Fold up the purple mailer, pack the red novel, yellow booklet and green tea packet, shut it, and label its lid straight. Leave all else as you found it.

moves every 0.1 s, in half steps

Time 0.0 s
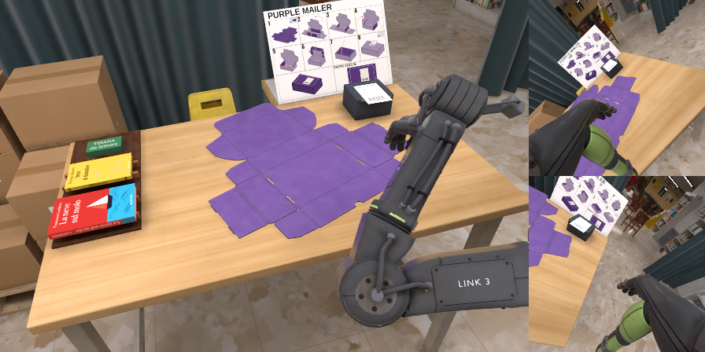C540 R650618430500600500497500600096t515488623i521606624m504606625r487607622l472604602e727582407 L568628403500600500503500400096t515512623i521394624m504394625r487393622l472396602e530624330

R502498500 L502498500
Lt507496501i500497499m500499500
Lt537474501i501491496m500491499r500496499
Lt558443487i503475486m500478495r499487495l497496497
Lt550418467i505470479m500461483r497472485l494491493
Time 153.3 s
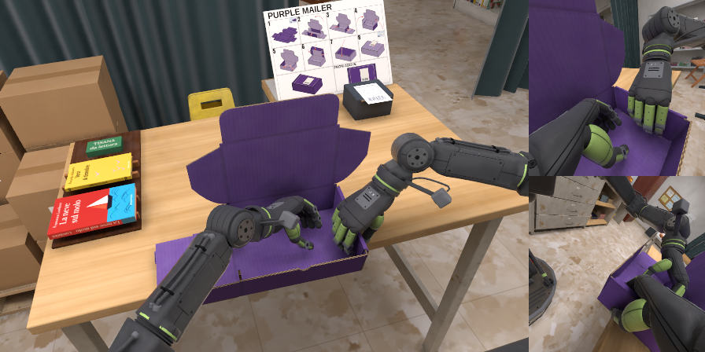C540 R540665382496600499411496456003t517547621i520566625m505563623r488560621l473565609e634630381 L514661387553585502470521407035t515478624i521429625m504428625r488428622l472426609e444639300

R502500498498498498500t498521488r500498500l500499500
R502498498496494498500
R502496500496492498500
R502496500496492498500r500501500l500499500
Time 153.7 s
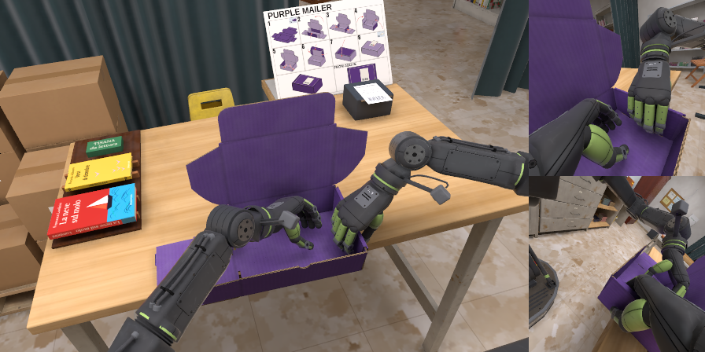C540 R540665382497600497412496453003t517547621i520567625m505563623r488559621l473564609e632630381 L514661387553585502470521407035t515478624i521429625m504428625r488428622l472426609e444639300

R502496500496494498500
R502496500498494498500
hold
R502498498500498500500m500495498r500498500l500499500
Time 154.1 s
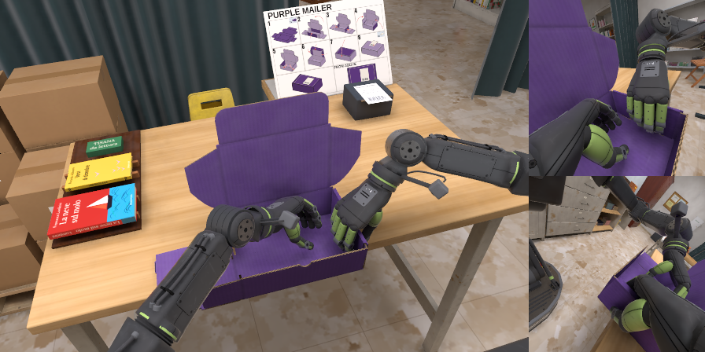C540 R540665382498600494414496450003t517547621i520567625m505563623r488560621l473563609e631631381 L514661387553585502470521407035t515478624i521429625m504428625r488428622l472426609e444639300

R502498498
hold
Rr500502500
hold
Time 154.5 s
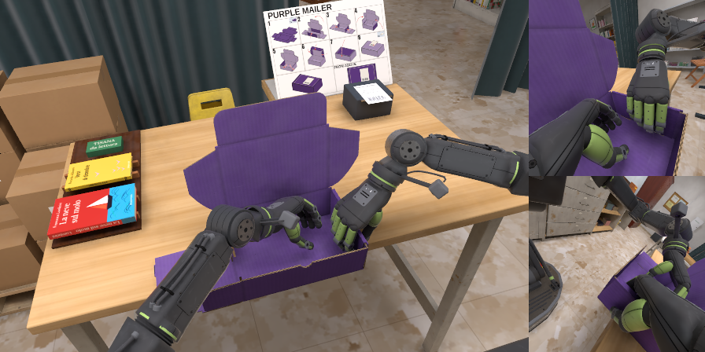C540 R540665382498600494414495450003t517547621i520567625m504563623r487560621l473562609e631631381 L514661387553585502470521407035t515478624i521429625m504428625r488428622l472426609e444639300

R502498498
R502498496t497521488r500498499l500501500
hold
hold
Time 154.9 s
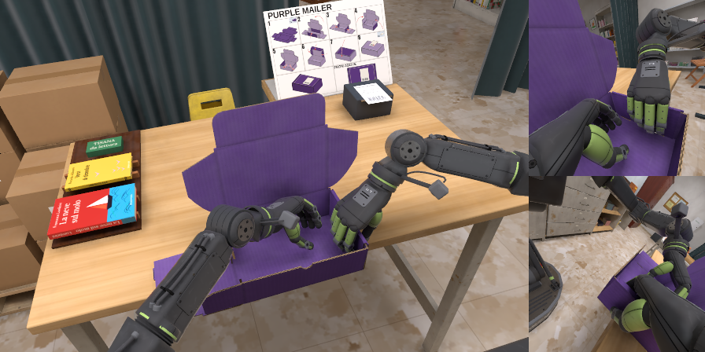C540 R539665381498600494414495449003t516547621i520567625m504563623r487560621l473563609e631631381 L514661387553585502470521407035t515478624i521429625m504428625r488428622l472426609e444639300

hold
R500498502500500500500 L530510515
R501498506500502500500 L555520528500498500500
R501500508 L557524526
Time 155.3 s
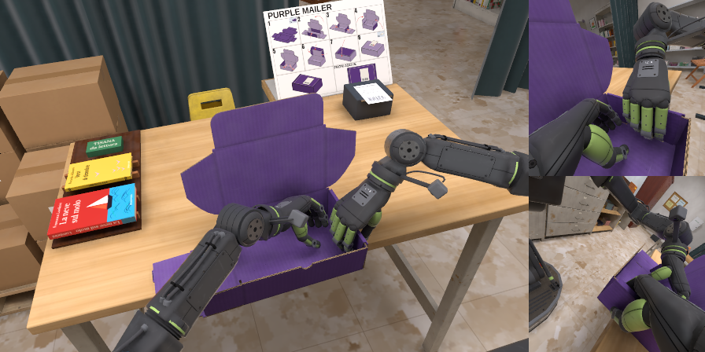C540 R539665382498600494414495450003t516547621i520566625m504563623r487560621l473563609e630631381 L519664390553585502470521407035t515478624i521429625m504428625r488428622l472426609e446641305

R501500506500502500500 L542522516
R500500502 L525518505
L510512501i500498501
Li500497501
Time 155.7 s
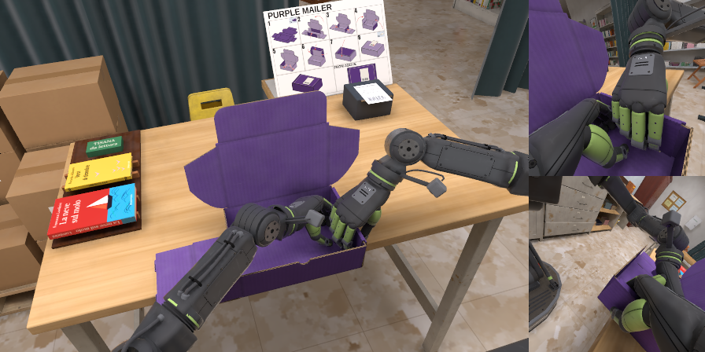C540 R539665383498600494413495451003t516546621i520566625m504563623r487559620l473563609e630631381 L524667393553585503471522407033t516477624i521431625m504428625r488428622l472426609e448643309

L506510499i500496501
hold
Lt498502501i500495501
Rt498517491i500488497m500496499l500499500
Rt499506497i500496499m500499499l500499500 Lt497503501i500494501
Rt500499500i500501500m500501500r500501500l500501500
Rt500497500i500503500m500503500r500504500l500504500
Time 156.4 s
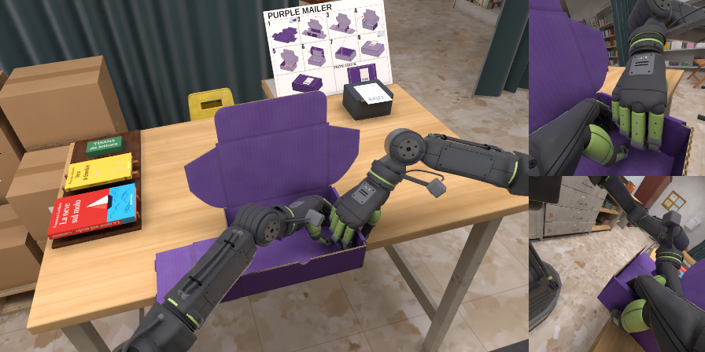C540 R539665383498600494413495451006t517544622i520567625m504564623r487560620l473563609e630631381 L524667393553585503470521407033t516477624i520430625m504428625r488428622l472426609e449643309

Rt499496500i500505500m500505500r500506500l500506500 Li501494501
Rt498485502i500506500m500506501r500507501l500507500 L506510497t496504501i501494500
R502498500t498481502i501502500m500502501r500505501 Li501494500
Ri501497500m500500502r500504501 Lt495506501
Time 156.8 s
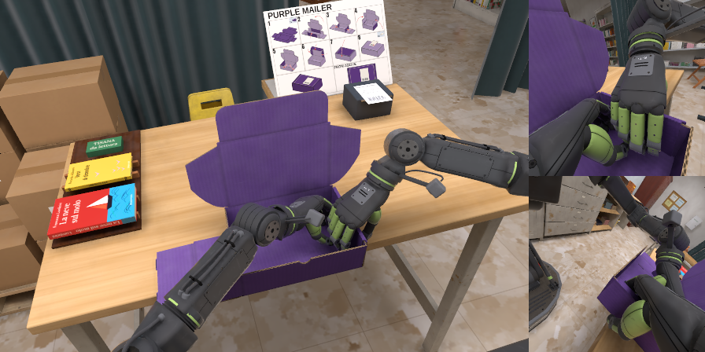C540 R539665383498600494413495451027t515528623i521572625m504569624r487567621l473571609e630631381 L524667393553585503470521407033t517476625i521428625m504428625r488427622l472426609e449643309

R502496498502504500500t500494501
R496488496506524497500t500499501e512474501 Lt495507500
R491476495510542497500 Lt494508500
R494456497505536508500 Li501495501
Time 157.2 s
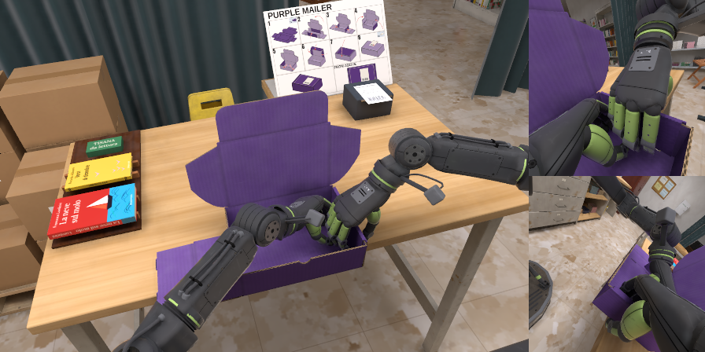C540 R537662382499600499405498468028t515525624i521569625m504568625r487569622l473571609e632626381 L525667393553585503471522407033t517476624i521428625m504428625r488427622l472426609e449643309

R500440502498520516500
R505430510497510514500 Lt493509501
R506426517499506508500
R510444537499502506500
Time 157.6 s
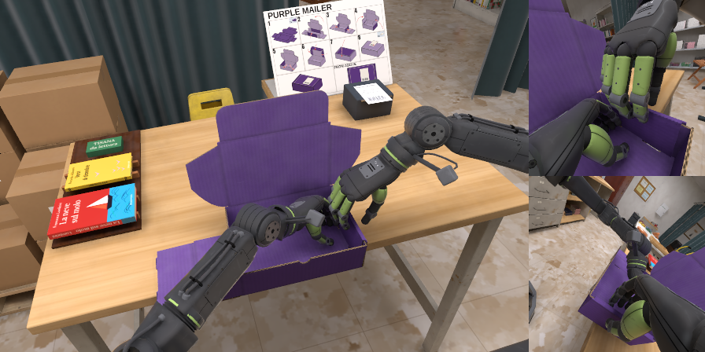C540 R538647385489599498404489476028t515525625i521569625m504568625r487569622l473571609e636622381 L525667393553585503471522407033t516476624i521428625m504428625r488427622l472426609e449644309

R516470553497500508500 Lt492510500
R514498539 Li502495500
R505512514 Lt492511500
R500518500e502502500
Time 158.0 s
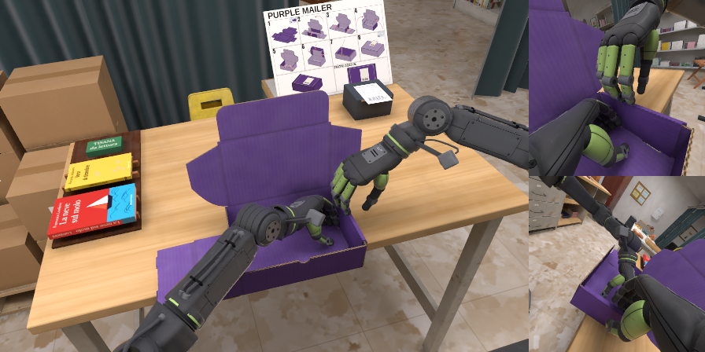C540 R539647392486599496404486476028t515525625i521569625m504568625r487569622l473571609e636624381 L525667393553585503471522407033t516477624i521428625m504428625r488427622l472426609e449643309

R502518498 Lt491511501i501495501
R502516500
R502516500 Lt491511500
R504518500 Lt491512500
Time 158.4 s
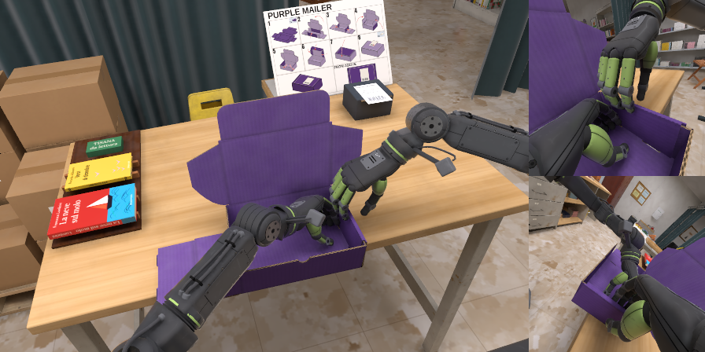C540 R539651392486599497404486476029t515525625i521570625m504569626r487569622l473571609e637625381 L525667393553585503471522407034t516477624i521427625m504428625r488428622l472426609e449643309

R504518500i500498500
R504512500 Lt491512500
Ri499497500
Lt491513501
Li500497501
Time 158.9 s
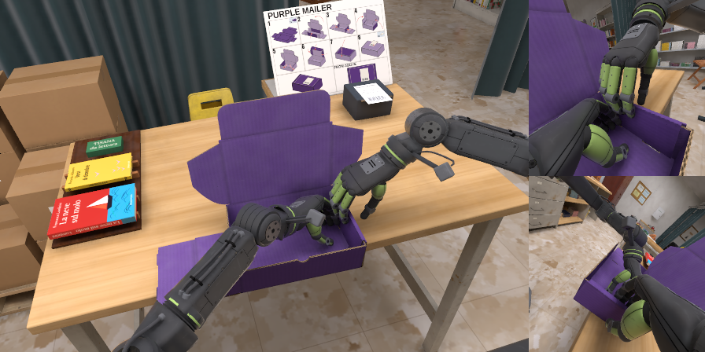C540 R539653392486599497404486476029t515525625i521570626m504569626r487569622l473571609e637626381 L525667393553585503471522407034t515477624i521427625m504428625r488428622l472426609e449643309

R504496502i500497500
R504484502i500496500m500498499 Lt491513500
R502470500i500496499 Lt491514500
R502462500
